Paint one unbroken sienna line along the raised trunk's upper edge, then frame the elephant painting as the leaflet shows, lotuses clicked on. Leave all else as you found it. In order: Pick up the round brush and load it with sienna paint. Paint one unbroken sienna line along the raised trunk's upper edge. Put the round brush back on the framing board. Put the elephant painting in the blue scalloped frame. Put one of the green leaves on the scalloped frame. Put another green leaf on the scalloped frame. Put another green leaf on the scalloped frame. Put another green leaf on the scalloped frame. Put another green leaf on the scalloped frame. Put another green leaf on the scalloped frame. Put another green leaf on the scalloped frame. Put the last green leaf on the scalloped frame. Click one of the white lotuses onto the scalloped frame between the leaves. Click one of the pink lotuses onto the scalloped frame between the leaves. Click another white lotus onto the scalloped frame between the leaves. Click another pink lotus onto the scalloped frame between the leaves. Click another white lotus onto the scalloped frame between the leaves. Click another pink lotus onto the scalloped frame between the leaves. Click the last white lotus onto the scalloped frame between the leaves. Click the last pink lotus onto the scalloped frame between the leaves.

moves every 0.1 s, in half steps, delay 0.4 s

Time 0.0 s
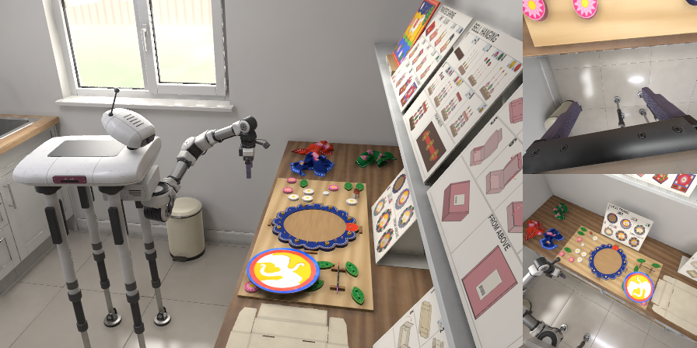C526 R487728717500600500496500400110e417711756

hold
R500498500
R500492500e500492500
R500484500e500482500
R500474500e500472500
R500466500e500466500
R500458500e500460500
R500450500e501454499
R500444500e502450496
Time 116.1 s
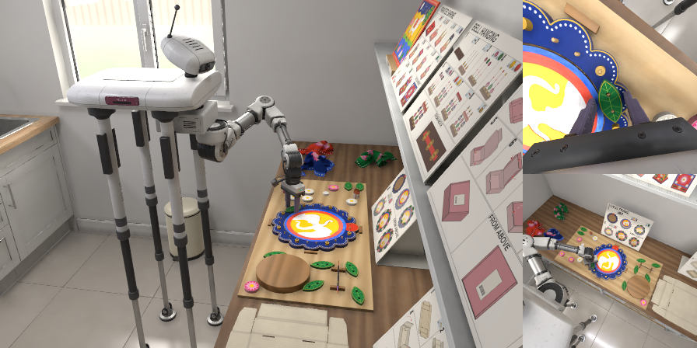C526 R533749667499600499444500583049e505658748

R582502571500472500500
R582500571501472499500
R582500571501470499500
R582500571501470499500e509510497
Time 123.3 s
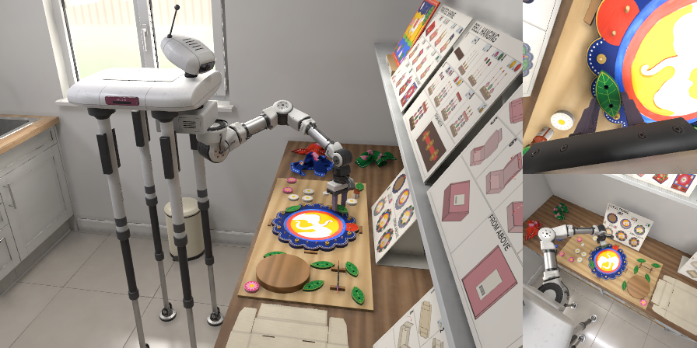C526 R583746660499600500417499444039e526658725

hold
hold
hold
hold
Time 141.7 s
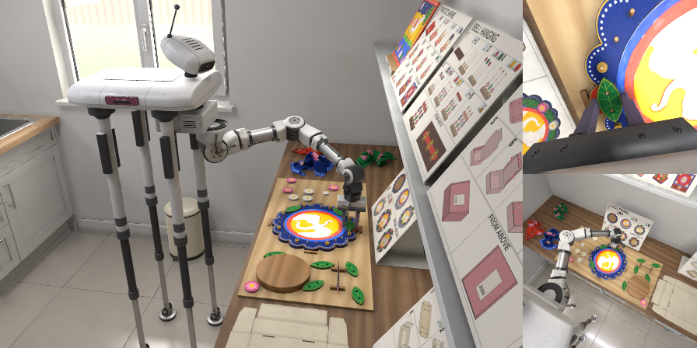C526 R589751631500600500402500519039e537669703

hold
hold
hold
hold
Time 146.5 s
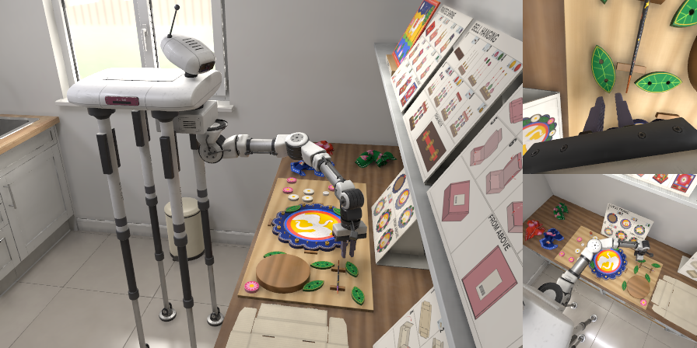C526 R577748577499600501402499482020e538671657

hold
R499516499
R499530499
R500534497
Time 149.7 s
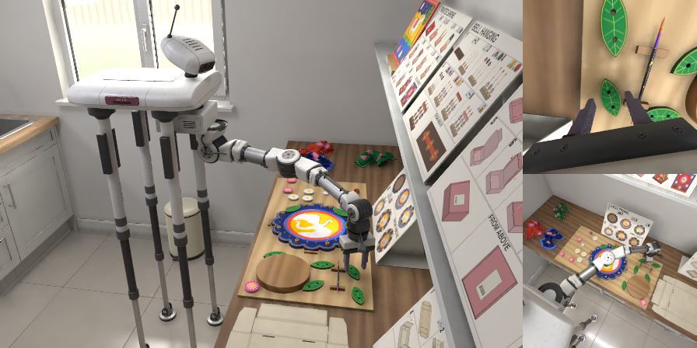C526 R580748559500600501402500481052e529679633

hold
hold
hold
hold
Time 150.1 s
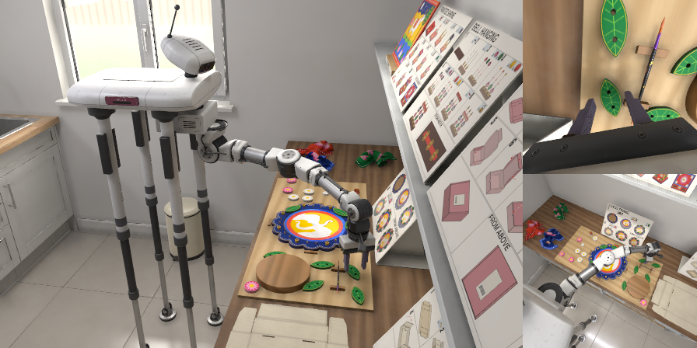C526 R580748559500600501402500481052e529679633

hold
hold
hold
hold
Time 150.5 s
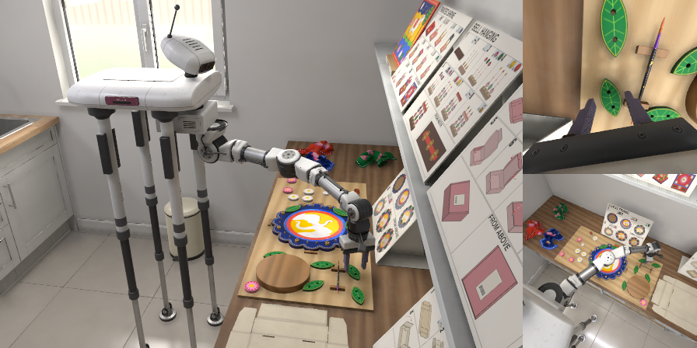C526 R580748559500600501402500481052e529679633

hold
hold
R500502500
R500512500500498500500
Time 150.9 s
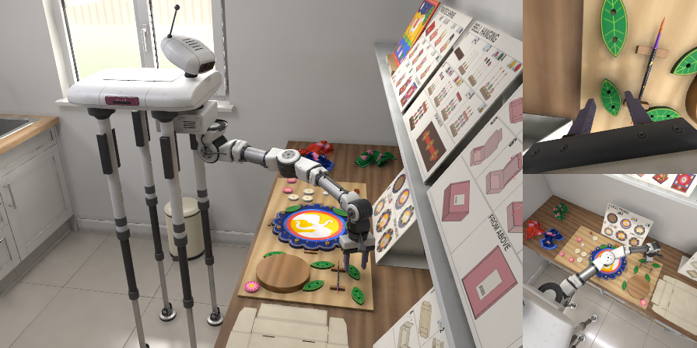C526 R580748559500600501402500481052e529679633

R500524500501496501500
R499530501501496501500
R499530501
R501518501
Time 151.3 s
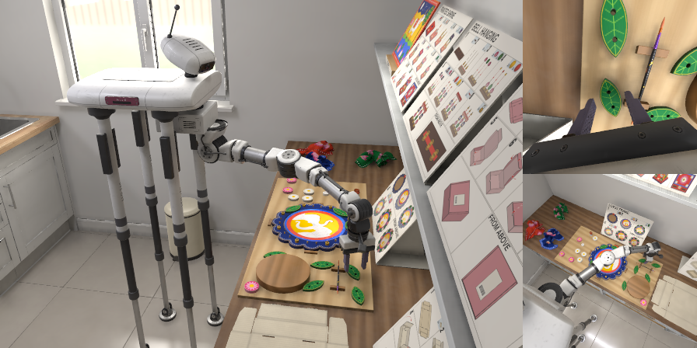C526 R580748559500600501402500481052e529679633

hold
hold
R500500500500500500482
R500500500
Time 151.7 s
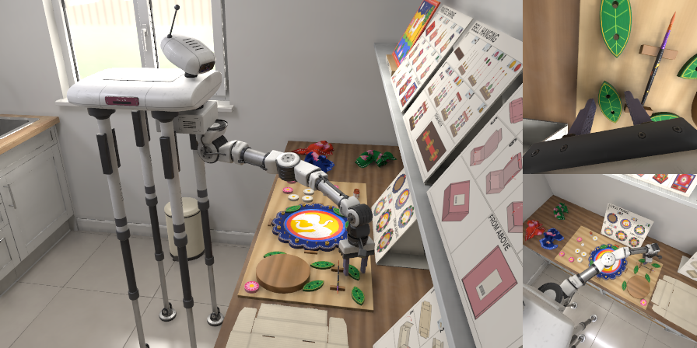C526 R580754559499600501402500479052e528683631

hold
hold
hold
hold
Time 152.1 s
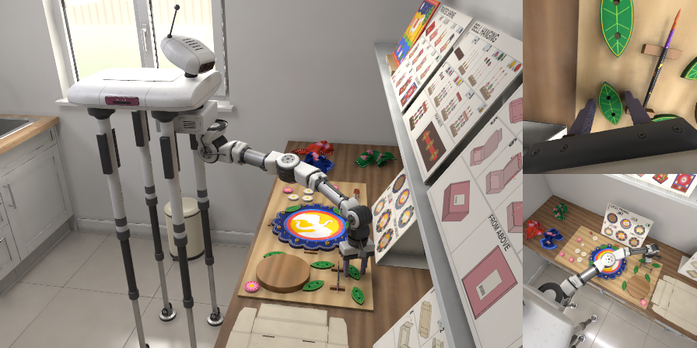C526 R580754559499600501402500479051e528683631

R500496500500500500493
R500482500500500500504
R497462503
R483444517500496500500e524446551
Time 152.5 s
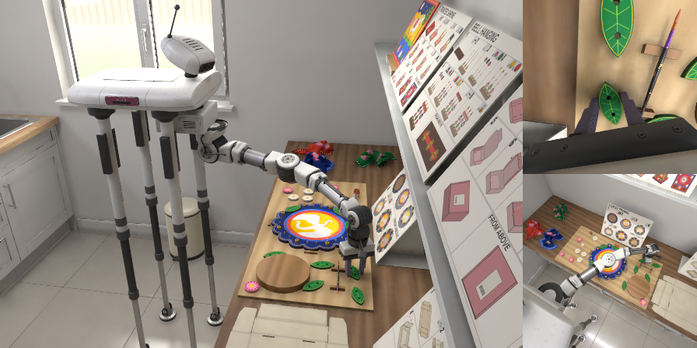C526 R580754559499600501402500479039e528683631

R464440537500492500500e539430587
R445458561499488501500e544430613
R429484576499484501500e537442623
R420496584500482503500
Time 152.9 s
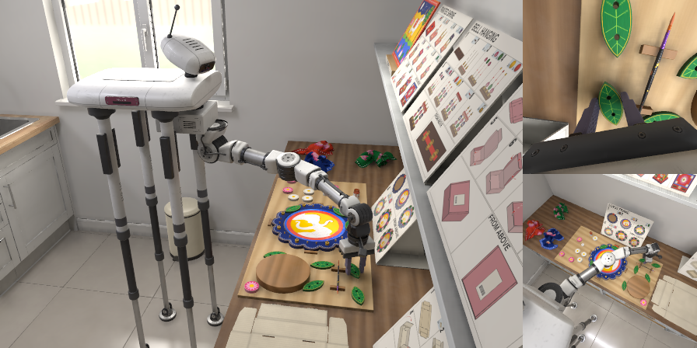C526 R580751559500600501402500479039e528681632

R416500586501484501500
R416500586501484501500e506456596
R417500584500484503500e499456589
R419500586500482503500e494458586
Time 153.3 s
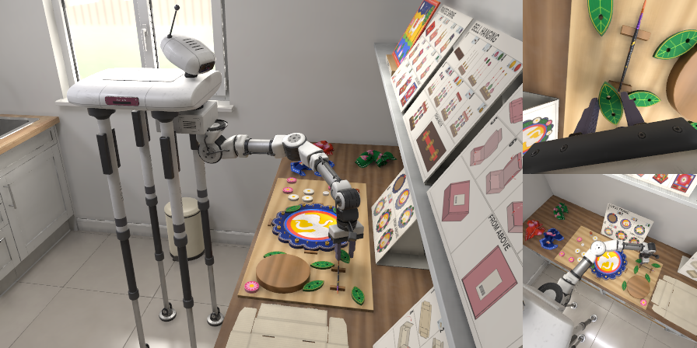C526 R570742570501600500404501471039e536668653

R420500584500482503500e491468583
R417500584501482501500e494492586
R419502583501484501500e492498585
R423504579500484500500e487492576
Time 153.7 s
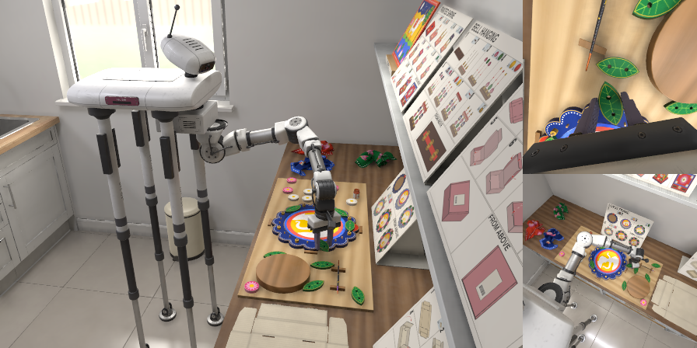C526 R554742587501600501408501461039e538658673

R432508571500486500500e487500568
R448516553e496526556
R465520536500496503500
R483516517
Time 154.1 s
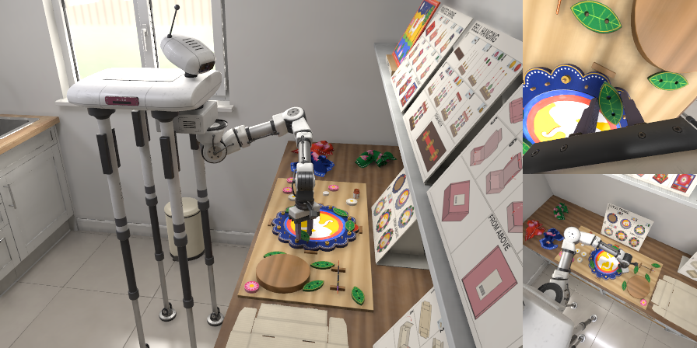C526 R536742606500600501414501449039e536654694

hold
R500502500
hold
hold
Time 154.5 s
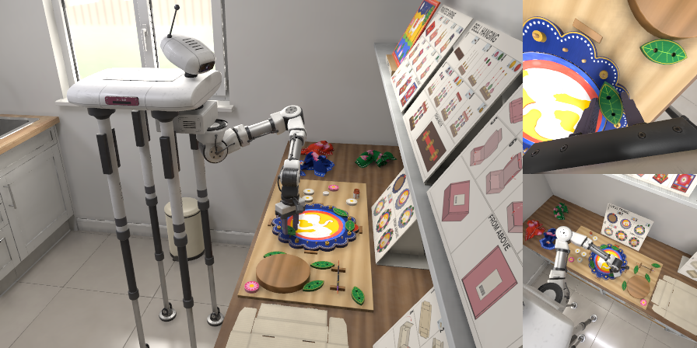C526 R527745616500600500417500444039e535658702

hold
hold
hold
hold
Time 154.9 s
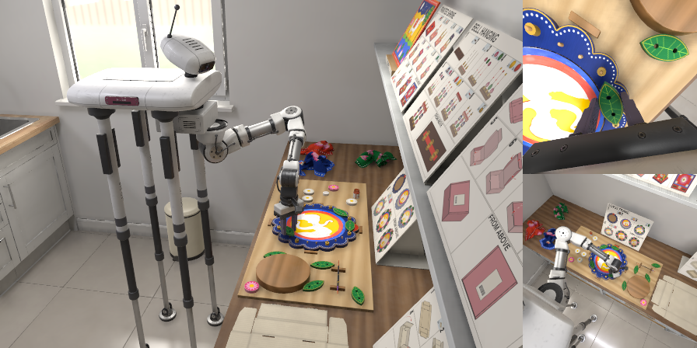C526 R526746616500600500417500444039e535658702

hold
hold
hold
hold
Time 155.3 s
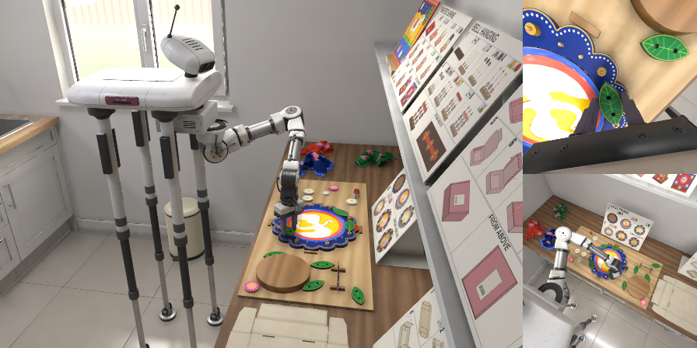C526 R526746616500600500417500444039e535658702

hold
hold
hold
hold
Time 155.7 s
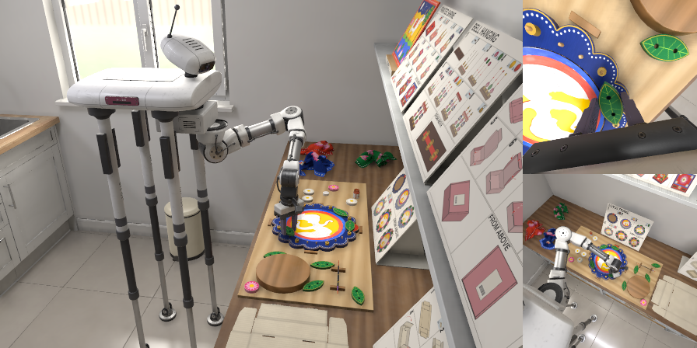C526 R526746616500600500417500444039e535658702

hold
hold
hold
R500502500
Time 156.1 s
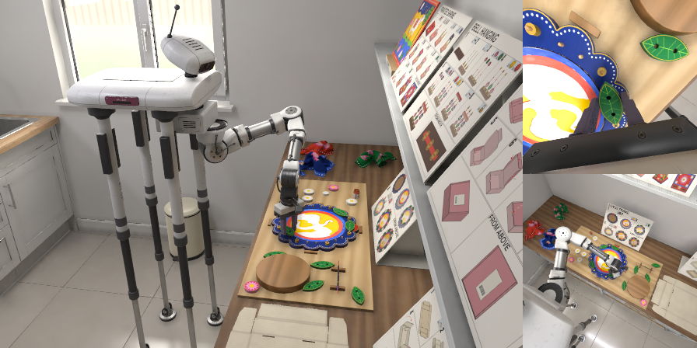C526 R526746616500600500417500444039e535658702

R499508501
R499512501
R499512501
R500512500
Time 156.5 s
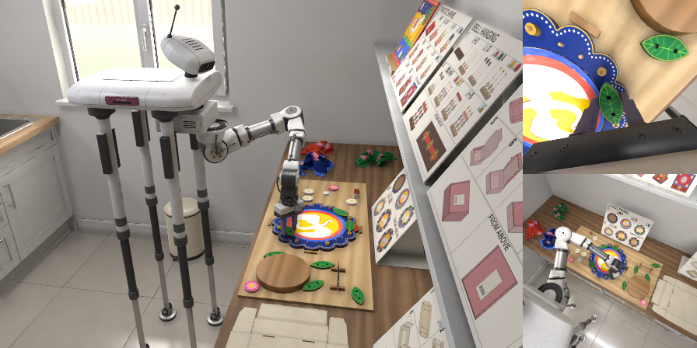C526 R526746616500600500417500444039e535658702

R500512500
R500512500
R500512500
R500510500
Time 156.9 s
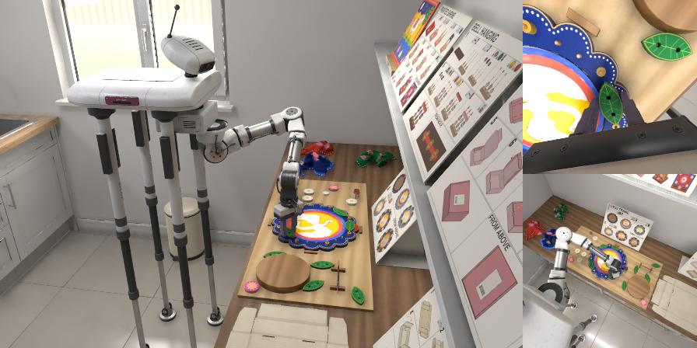C526 R526748617500600500417500444039e536659702

hold
hold
hold
hold
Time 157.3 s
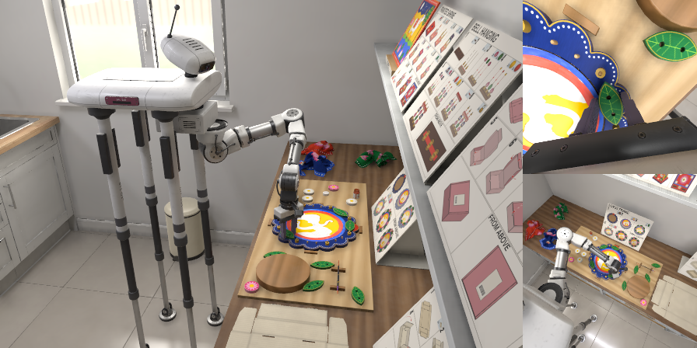C526 R526750617500600500417500444039e536660701

hold
hold
hold
hold
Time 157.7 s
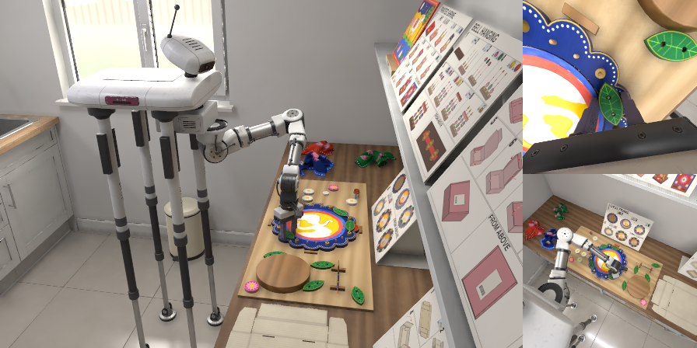C526 R526751617500600500417500444039e536661701

hold
hold
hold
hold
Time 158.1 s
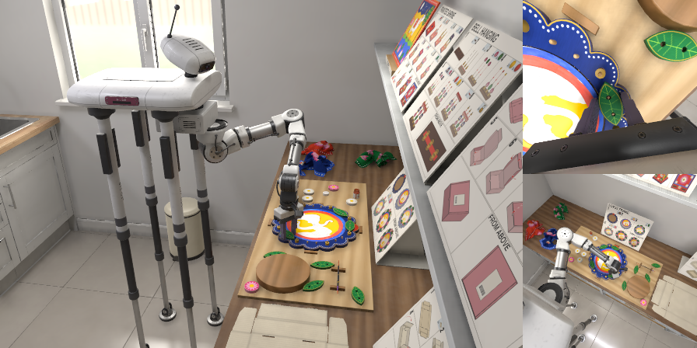C526 R526751617500600500417500444039e536661701

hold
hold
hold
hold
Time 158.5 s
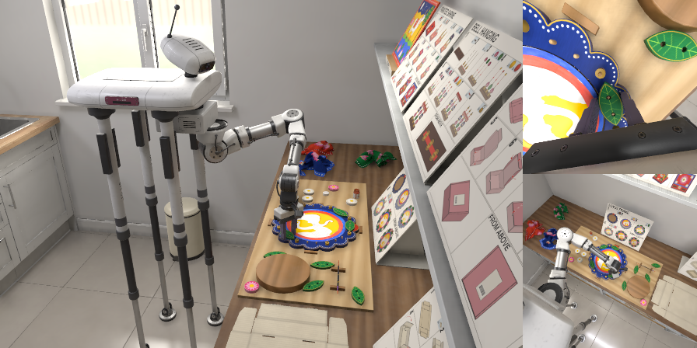C526 R526751617500600500417500444039e536661701

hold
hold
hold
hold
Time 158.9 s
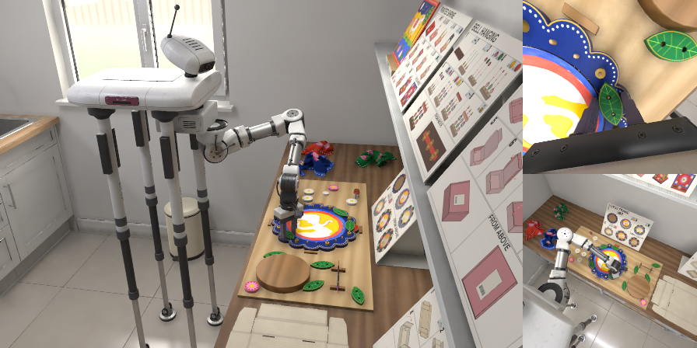C526 R526751617500600500417500444039e536661701

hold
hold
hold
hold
